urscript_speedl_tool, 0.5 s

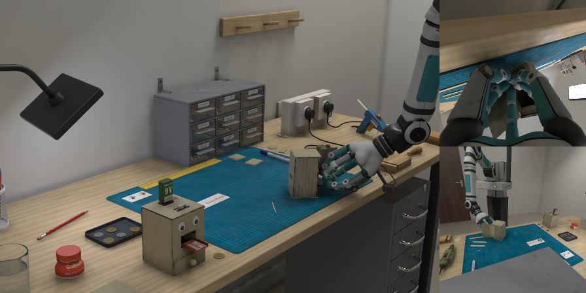R 296 579 1510, -78 62 10, -62 -78 -1, 25, tips 0 -20 145, 13 -4 146, 14 15 145, -14 15 145, -13 -4 146. Camera 618, 0 31 95, 100 -1 0

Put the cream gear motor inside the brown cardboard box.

speedl(in_tool([-0.002, 0.005, 0.024, 0.00, 0.00, 0.00]), a=5)
rq_move(239)
set_thumb([0.000, -0.012, 0.005])
set_index([0.026, 0.003, 0.016])
set_middle([0.019, 0.002, 0.007])
set_ring([-0.020, 0.002, 0.008])
set_little([-0.026, 0.005, 0.017])
